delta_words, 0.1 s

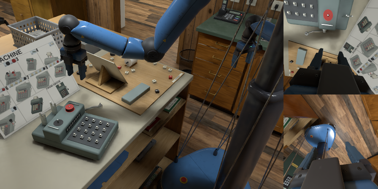R 552 691 1170, 0 100 0, 88 0 47, 94. L -261 598 891, -3 100 7, -92 -6 40, 51. Base. Camera 1636, 2 62 79, 100 -3 0

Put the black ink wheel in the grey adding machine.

R right 0 L right 12 up 20 away 60 tipaway 4 ccw 6 B500500500
